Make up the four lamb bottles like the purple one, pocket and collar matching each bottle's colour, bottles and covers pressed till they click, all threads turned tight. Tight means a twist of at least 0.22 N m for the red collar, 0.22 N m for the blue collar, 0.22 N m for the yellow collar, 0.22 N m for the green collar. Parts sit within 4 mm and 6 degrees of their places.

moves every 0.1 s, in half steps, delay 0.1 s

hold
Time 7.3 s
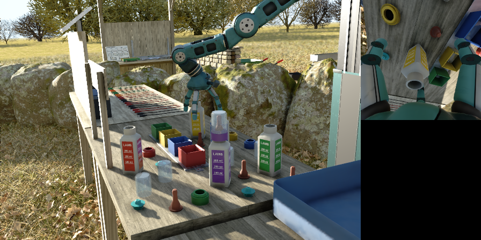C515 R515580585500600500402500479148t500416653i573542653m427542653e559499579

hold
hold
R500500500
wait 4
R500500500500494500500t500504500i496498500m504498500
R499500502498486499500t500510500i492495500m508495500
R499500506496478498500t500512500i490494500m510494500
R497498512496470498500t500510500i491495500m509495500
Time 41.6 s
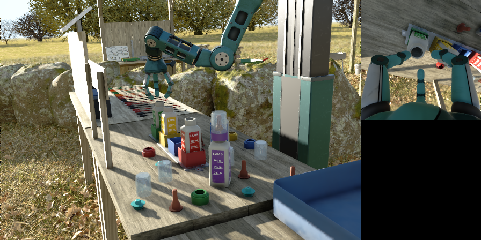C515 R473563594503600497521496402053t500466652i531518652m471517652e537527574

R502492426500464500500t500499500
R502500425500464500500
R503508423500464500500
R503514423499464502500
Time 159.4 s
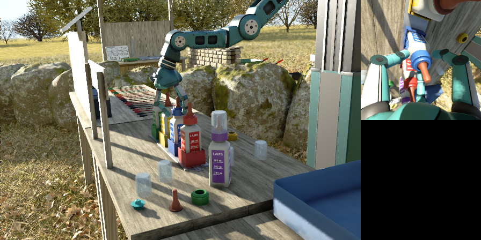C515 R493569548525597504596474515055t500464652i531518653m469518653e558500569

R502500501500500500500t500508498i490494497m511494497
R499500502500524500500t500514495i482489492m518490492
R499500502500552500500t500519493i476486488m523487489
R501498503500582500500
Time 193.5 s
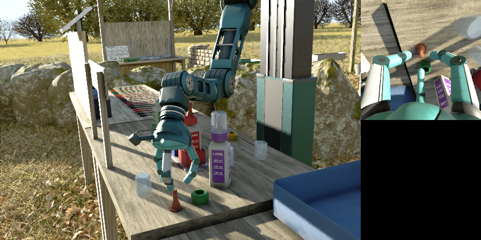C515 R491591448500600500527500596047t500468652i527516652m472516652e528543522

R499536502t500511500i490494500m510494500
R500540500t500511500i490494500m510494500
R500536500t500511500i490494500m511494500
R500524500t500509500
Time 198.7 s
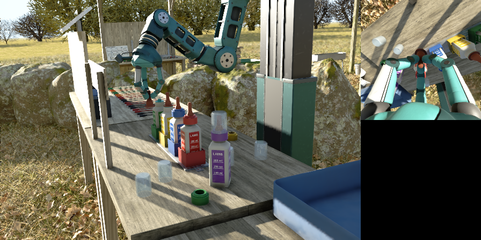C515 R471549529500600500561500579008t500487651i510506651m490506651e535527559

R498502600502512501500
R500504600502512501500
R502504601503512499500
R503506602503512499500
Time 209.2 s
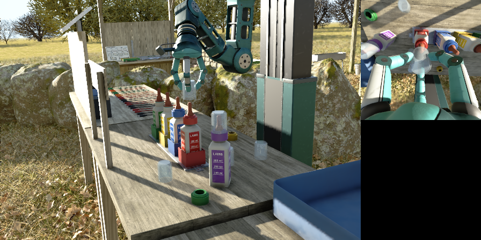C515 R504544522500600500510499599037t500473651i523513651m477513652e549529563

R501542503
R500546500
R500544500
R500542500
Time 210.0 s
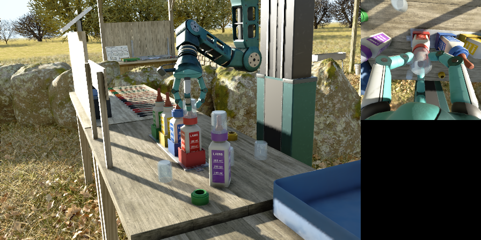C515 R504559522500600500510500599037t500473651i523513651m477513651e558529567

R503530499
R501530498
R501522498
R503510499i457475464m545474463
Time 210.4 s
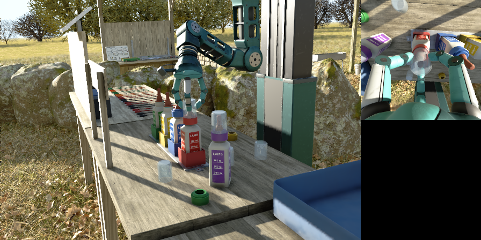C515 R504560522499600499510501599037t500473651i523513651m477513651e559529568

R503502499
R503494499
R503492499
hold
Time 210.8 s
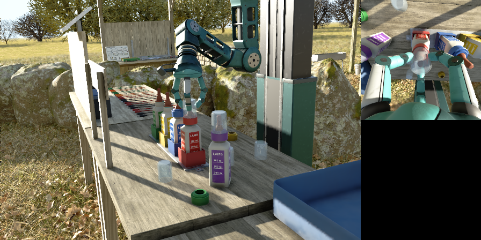C515 R504559522501600501510499599037t500473651i523513651m477513651e558529567

Ri456475463m545474461
hold
Rt500532483i462478472m539478471
R503496499t500513495i484491492m517490492
R503498499t500499500i500500501m500500501
R501502498t500499500i501500500m499500500
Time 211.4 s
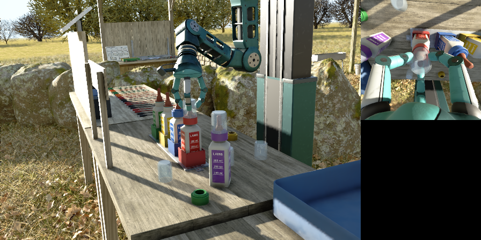C515 R504559522501600501510499599038t500472651i523513651m477513652e558529567

Rt500499500i501500500m499501500
R501490498t500499499i501500499m499501499
R501472498t500495500i504502500m495503500
R499454497t500487501i511506500m489506500
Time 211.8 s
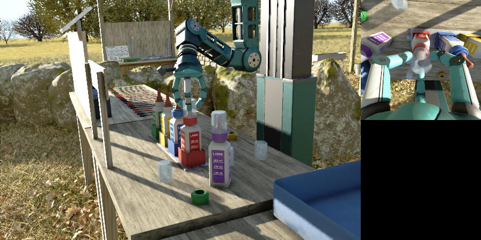C515 R504558522501600501510499599043t500470651i526515652m475515652e558529567

R499446493500498500500i512507500
R493460466500494500500t500493501i508505500m493504500
R486482437500490500500i503502500
R481508420500490500500
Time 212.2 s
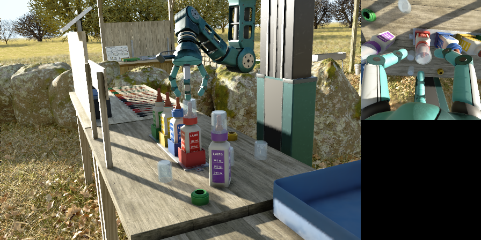C515 R503548519500600500508500600067t500458652i537521652m465520652e551529563

R476528409500490500500
R478542410500492500500
R479548412498492499500
R482552416497492501500
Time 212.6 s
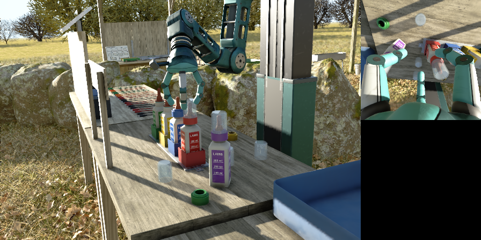C515 R499553500500600501501499600069t500458652i537522652m464521652e542528555

R484554417497494501500
R488558418497494501500
R490562419497492501500
R497564422497492501500
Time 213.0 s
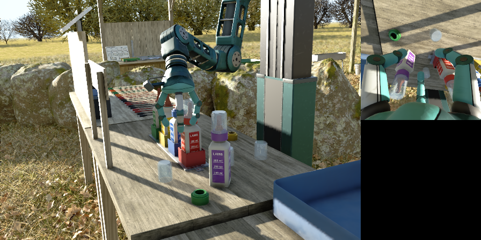C515 R495565481501600501495499600069t500458652i537522652m464521652e536525546

R507566424497492501500
R521570431497490501500
R535572439497488501500
R545574452499488502500
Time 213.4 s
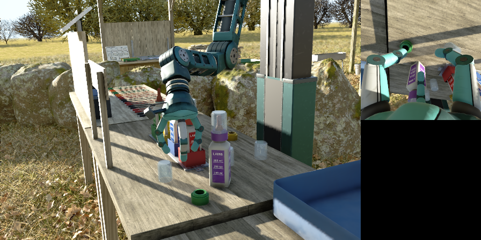C515 R497579465501600501488499599069t500458652i537522652m464521652e532522536

R547572468499488502500
R536560483498492499500
R518546495498496499500
R504526500
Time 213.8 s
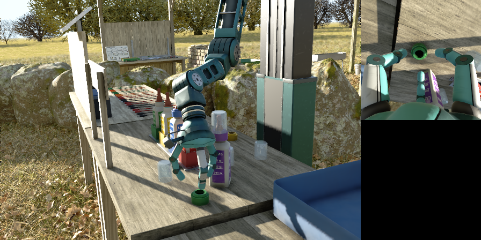C515 R506594457500600501480499598069t500458652i537522652m463521652e533519529

hold
R499500502
hold
R500502500t500502500i498499500m502499500
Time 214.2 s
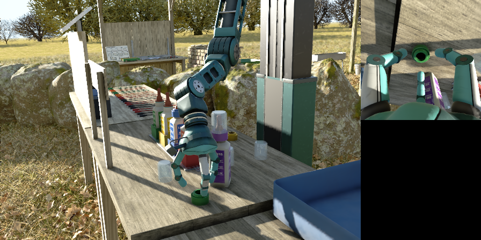C515 R507598456500600501479499598069t500458652i537522652m463521652e533519528

R500514500t500505500i496498500m504498500
R500530500
R499536502t500505500i496498500m504498500
R500532500t500505500i496498500m504498500
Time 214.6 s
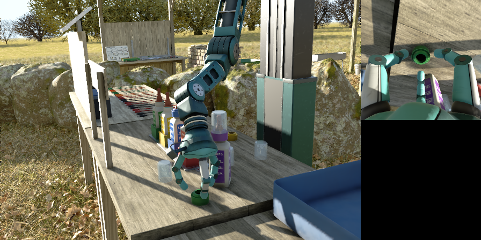C515 R507600457500600501479499598063t500461652i535520652m466520652e532518527

R500522500t500505500i496498500m504498500
R500512500t500505500i496498500m504498500
R500506500t500505500i496498500m504498500
Rt500505500i496498500m504498500
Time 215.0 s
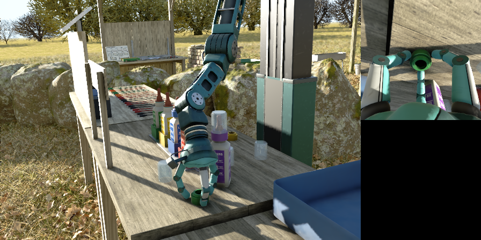C515 R507606457500600501479499598051t500467652i530518652m471517652e530515524

Rt500505500i496498500m504498500
Rt500499500i496498500m499500500
Rt500506498i493496498m508496498
R500498500t500514495i484491493m517490493
R500486500t500521491i476486488m525485487
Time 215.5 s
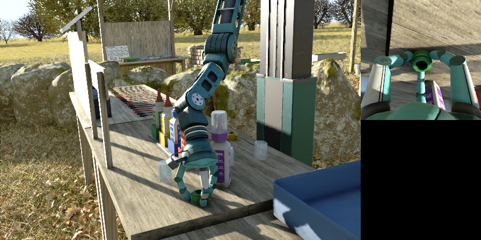C515 R507606457500600501479499598044t500471652i527515652m473515652e530515524

R500468500
R497444501i477487489m524486488
R493424501497500501500t500518492
R486412503
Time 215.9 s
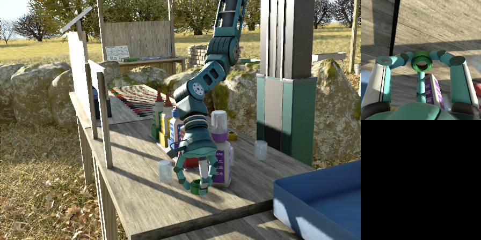C515 R506597456500600500479500598041t500473652i526515652m474515652e533518528

R479408504
R469408506
R461412509500502500500
R454416515500504500500
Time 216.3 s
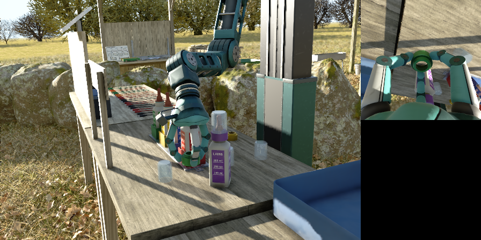C515 R502580458499600499479501598041t500473652i526515652m474515652e533520532

R447420521502504501500
R444428532502506501500
R447436542500508500500
R450440555500510500500
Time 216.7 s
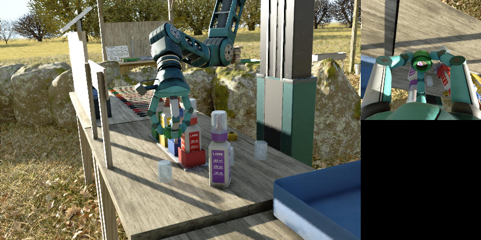C515 R489560464499600499484501599041t500473652i526515652m474515652e528519532

R458444567503510499500
R472454573503512499500
R485460574503512499500
R496470559503510499500
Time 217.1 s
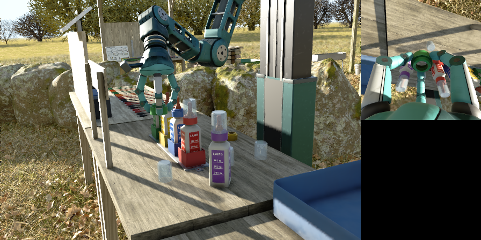C515 R482549479499600499492501600041t500473652i526515652m474515652e524519537

R502482540503506499500
R502492520
hold
hold
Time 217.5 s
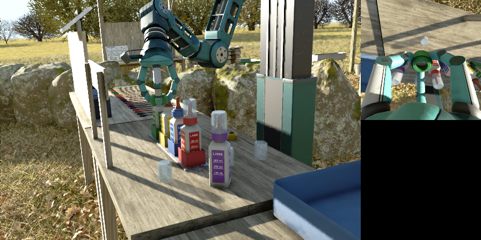C515 R482545486500600500496500600041t500473652i526515652m474515652e525521541

hold
hold
B497500500
B488500500
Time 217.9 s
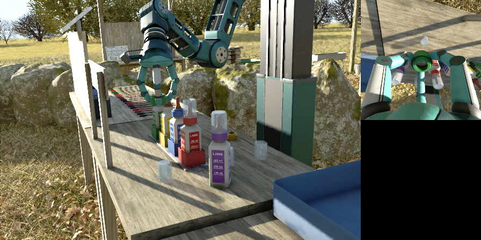C515 R482545486500600501496499600041t500473652i526515652m474515652e524521540

B476500500
B462500500
R511494505 B451500500
B444500500
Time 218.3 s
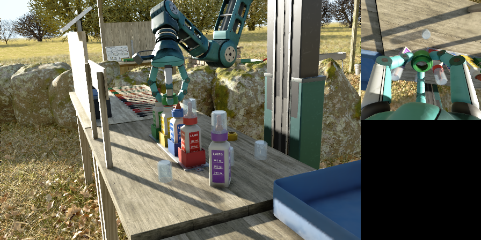C515 R492546490500600501496499600041t500473652i526515652m474515652e533521544

B440500500
B439500500
B442500499
B448500499
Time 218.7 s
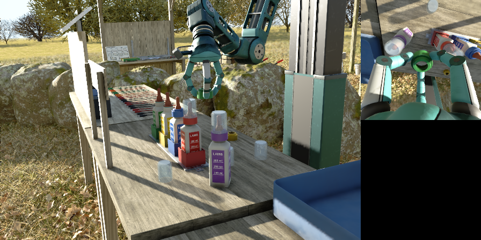C515 R518545501500600500496500600041t500473652i526515652m474515652e558521554

B456500500
B467500500
B481500500
hold
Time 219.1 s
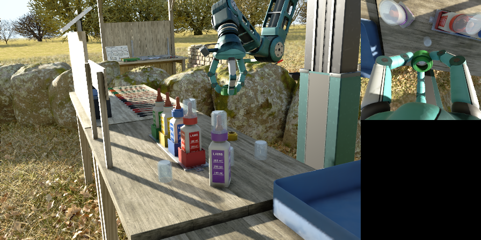C515 R535545508499600500496500600041t500473652i526515652m474515652e576521561

hold
hold
hold
Ri476488488
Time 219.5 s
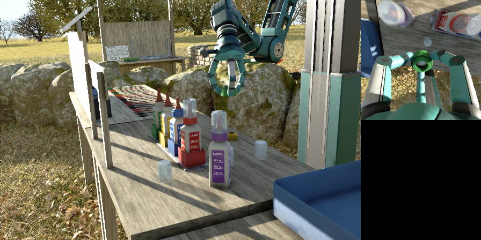C515 R533546507500600501496499600041t500473652i526515652m474515652e577521561

hold
Ri476488488
Ri476488489
Ri477488489
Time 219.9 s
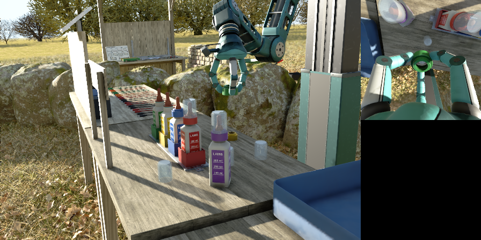C515 R535545507500600500496500600041t500473652i526515652m474515652e577521561

Ri476488489
R498498505i476488489
R490494518500502500500i476488489
R477492533500504500500i476488489
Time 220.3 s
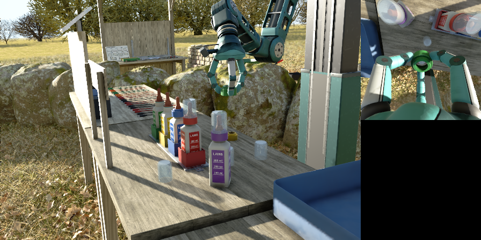C515 R534545508500600501496499600041t500473652i526515652m474515652e577521561

R458490556500508500500i476488489
R445490572500510500500i476488489
R441492581500512500500i476488489
R442494584500512500500i476488489
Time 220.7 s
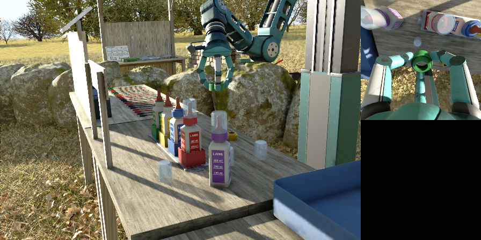C515 R524543521500600500503500600041t500473652i526515652m474515652e574520566

R443496584502512501500i476488489
R443498586502512501500i476488489
R443500586500512500500i476488489
R442502584500512500500i476488489
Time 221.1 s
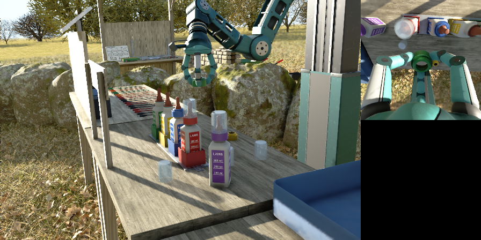C515 R511542540500600500512500599041t500473652i526515652m474515652e568519573

R441504585502512501500i476488489
R443504586502512501500t500518493i476488489
R445506587502512501500i476488489
R445508587502514501500i476488489
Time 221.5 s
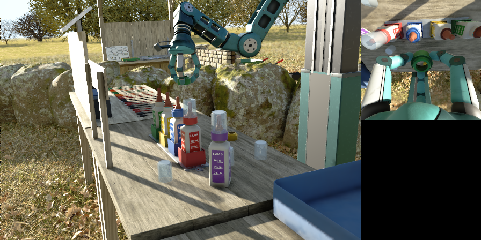C515 R499543559500600500521500598041t500473652i526515652m474515652e561517580

R445508587500514500500i476488489
R445508585500514500500i476488489
R445510587502514501500i476488489
R445512585501514503500i476488489
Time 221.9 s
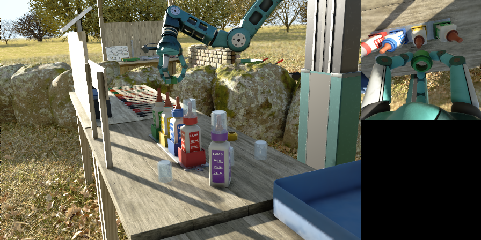C515 R486545579501600500532500595041t500473652i526515652m474515652e554512589

R449512582501514503500i476488489
R455512574502512501500i476488489
R465512555500510500500i476489489
R478508534499508502500i476489489
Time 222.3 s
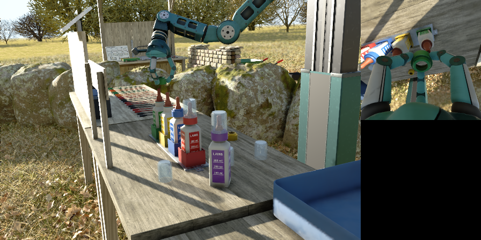C515 R476548596501600500541499591041t500473652i526515652m474515652e547504597

R491504516i476489489
Ri476489489
R501500498502500501500i476489489
Ri476489489
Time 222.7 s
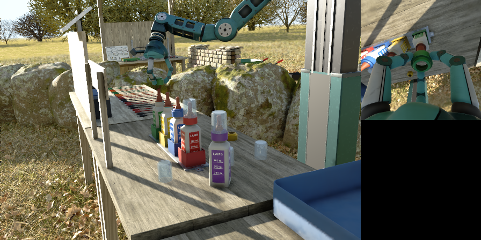C515 R474549599500600500543500590041t500473652i526515652m474515652e545502600

Ri476489489
R500504500i476489489
R501518498i476489489
R502532496i476489489
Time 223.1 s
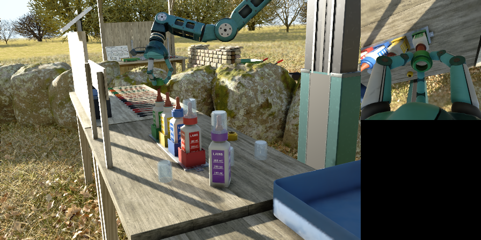C515 R473550599499600501543500590041t500473652i526515652m474515652e545502600

R501546498i476489489
R500554500i476489489
R500556500i476489489
R500550500i476489489
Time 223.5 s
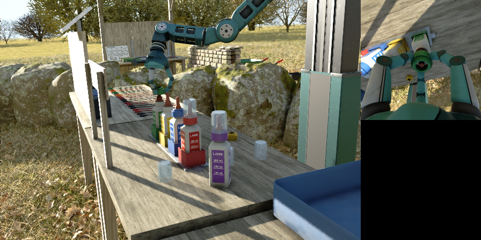C515 R474560599500600501543500590041t500473652i526515652m474515652e546503599

R500538500i476489489
R500524500i476489489
R500512500i476489489
R500506500500512500500i476489489
